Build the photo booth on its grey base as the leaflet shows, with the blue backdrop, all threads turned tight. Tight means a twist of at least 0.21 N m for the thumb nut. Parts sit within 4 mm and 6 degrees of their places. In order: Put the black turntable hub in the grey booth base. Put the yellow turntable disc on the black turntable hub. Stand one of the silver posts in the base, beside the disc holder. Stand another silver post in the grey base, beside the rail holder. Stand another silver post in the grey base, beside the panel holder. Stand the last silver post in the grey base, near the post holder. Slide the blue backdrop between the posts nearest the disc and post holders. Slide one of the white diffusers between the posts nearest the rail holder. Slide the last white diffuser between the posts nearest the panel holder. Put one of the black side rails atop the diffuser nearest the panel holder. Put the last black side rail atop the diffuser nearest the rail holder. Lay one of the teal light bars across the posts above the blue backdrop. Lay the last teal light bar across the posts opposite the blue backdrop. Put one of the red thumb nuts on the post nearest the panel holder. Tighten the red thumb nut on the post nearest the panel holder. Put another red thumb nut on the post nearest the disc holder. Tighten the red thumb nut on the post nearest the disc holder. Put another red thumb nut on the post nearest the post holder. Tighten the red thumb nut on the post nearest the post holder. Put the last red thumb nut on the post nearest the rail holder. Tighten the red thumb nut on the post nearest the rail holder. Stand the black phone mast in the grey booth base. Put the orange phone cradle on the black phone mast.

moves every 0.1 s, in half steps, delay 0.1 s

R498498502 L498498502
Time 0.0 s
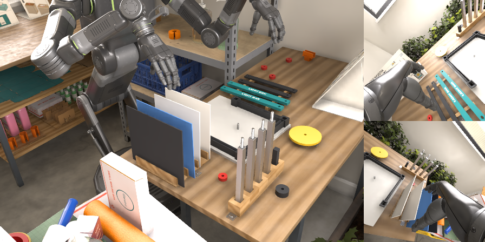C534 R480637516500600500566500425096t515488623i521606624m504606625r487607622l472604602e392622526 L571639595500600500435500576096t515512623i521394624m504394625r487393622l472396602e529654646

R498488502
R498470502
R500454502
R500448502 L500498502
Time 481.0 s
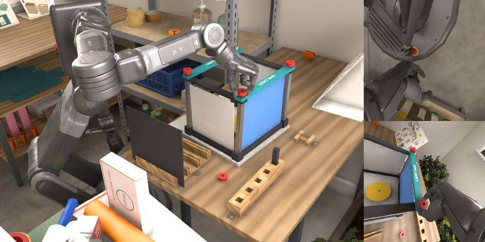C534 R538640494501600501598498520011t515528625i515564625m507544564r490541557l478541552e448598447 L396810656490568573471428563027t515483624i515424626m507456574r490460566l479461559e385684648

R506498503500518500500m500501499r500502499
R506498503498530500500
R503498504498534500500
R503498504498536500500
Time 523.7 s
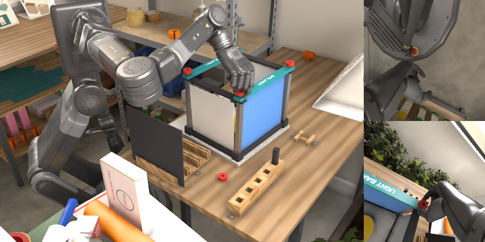C534 R537640494501600498564498423012t515528624i515564625m507545563r490543556l478542551e470608456 L396810656490568573471428563027t515483624i515424626m507456574r490460566l479461559e384684648

Rt500499500i500501500
Rt500498500i500501500
Rt500498500i500501500
Rt500495500i500504500m500500501r500500501l500500501
Ri500506500m500499505r500499502l501498503
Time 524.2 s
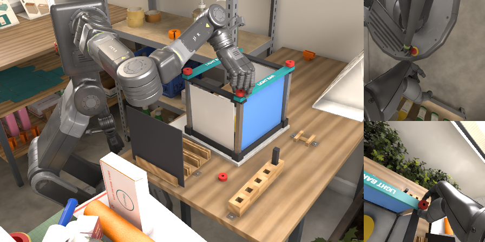C534 R537640495501600498564498423016t514525624i515567626m507545563r490543556l478542551e470608456 L396810656490568573471428563027t515483624i515424626m507456574r490460566l479461559e384684648

Rt501498500i500504500m500500506r500498506l501497504
Rm499500506r500499504l501497504
Rm499500505l500499504
Rm500500502r500500502
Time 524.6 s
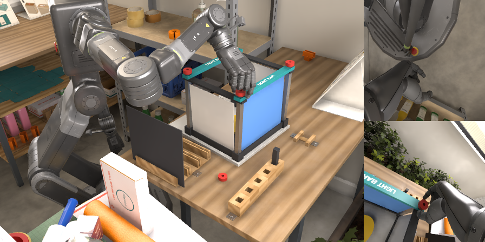C534 R537640495501600498564498423022t515521624i515572625m507545569r490541561l479539555e470608456 L396810656490568573471428563027t515483624i515424626m507456574r490460566l479461559e384684648

Rm500500502l500501503
Rm500500502r500500502l501500502
Rr500500502
Rr500500502
R502498502500496500500m500499501
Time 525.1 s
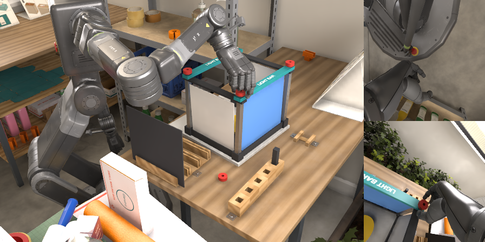C534 R537640494501600498564498423022t515521624i515572625m506544573r490541564l479539559e470608456 L396810656490568573471428563027t515483624i515424626m507456574r490460566l479461559e384684648

R502498502500488500500r500499501
R502498502500472500500m500500501r500499501
R500500502500448500500m500500501
R500498500500430500500
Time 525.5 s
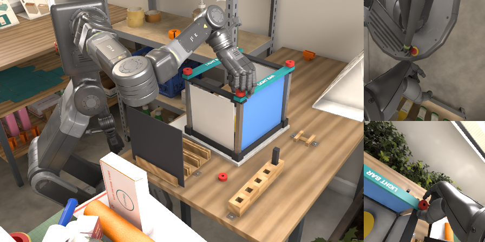C534 R537640494501600498573498432021t515521624i515572625m506543574r490540566l479538559e468607455 L396810656490568573471428563027t515483624i515424626m507456574r490460566l479461559e384684648

R500498502502420500500
R500498502502418500500
R502498502502420498500e434472479
R502498502500424498500t500503500i500497500
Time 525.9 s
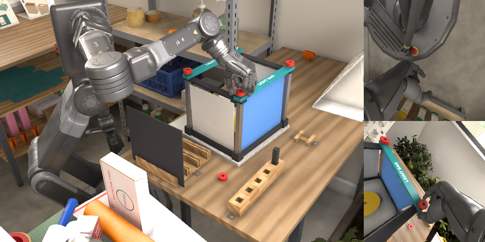C534 R537640494501600500598499479021t515521624i515572625m506543574r490540566l479538559e454600449 L395810656490568573471428563027t515483624i515424626m507456574r490460566l479461559e384684648

R504496503500434498500t501507499i501493499m500500499r500500499l500501499
R504498503500452498500t500502500i500498500m500501500r500500501l500501500
R502498502t500499500i500501500r500500501
R502498502502492500500t499498500m500500501l500500501
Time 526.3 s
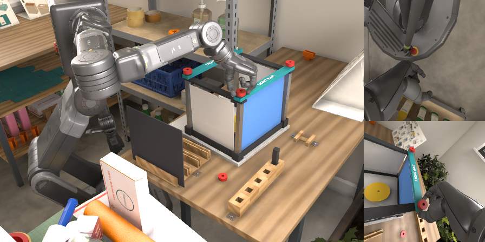C534 R537640494502600500598498519017t516524624i516568625m506544574r490540566l479539559e447597447 L396810656490568573471428563027t515483624i515424626m507456574r490460566l479461559e384684648

hold
hold
Rt500502500i500498500
Rt500505500i499496500
Ri499496500
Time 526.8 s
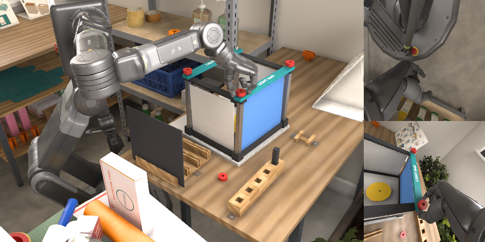C534 R537640494502600501598498520018t515524624i515569625m506543575r490540566l479539560e446597447 L396810656490568573471428563027t515483624i515424626m507456574r490460566l479461559e384684648

Rt500499500i500495500
Rt501504499i501495499
Rt502519495i503482495m500500497r500500498l500500498
Rt503533488i505472488r500500497l501500497
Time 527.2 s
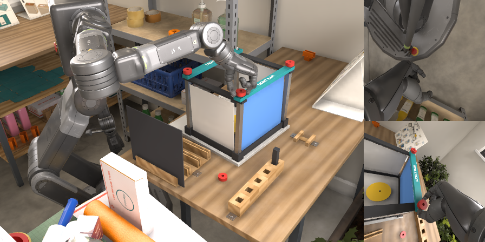C534 R537640494502600501598498520015t515525624i515566625m506543574r490540566l479539560e446597447 L396810656490568573471428563027t515483624i515424626m507456574r490460566l479461559e384684648

Rt504537485i506467485m500500497r500500497
Rm500500497r500500497l501501497
Ri506467484m500500497r500500497
Rm500500497r500500497l500500498
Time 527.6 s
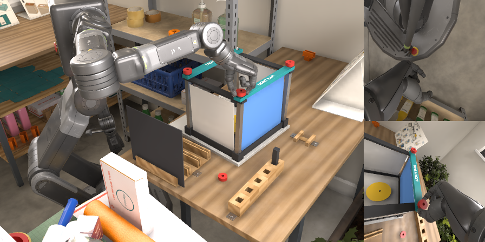C534 R537640494502600501598498520012t515527624i515564625m507544570r490540562l479540556e446597447 L396810656490568573471428563027t515483624i515424626m507456574r490460566l479461559e384684648

Rm500500497r500500497l500500498
hold
Ri505467484m500500497r500501497l500501498
R501498504500506500500
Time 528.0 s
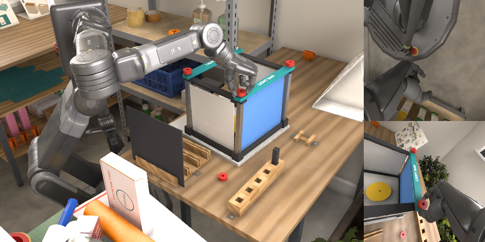C534 R537640494502600501598498520011t514527624i517564625m507544567r490540559l479540553e446597447 L396810656490568573471428563027t515483624i515424626m507456574r490460566l479461559e384684648

R502498502500518500500m500500497l500501498
R502498502500530500500t506535485m500501498r499501499
R502498502498534500500
R501498504498534500500
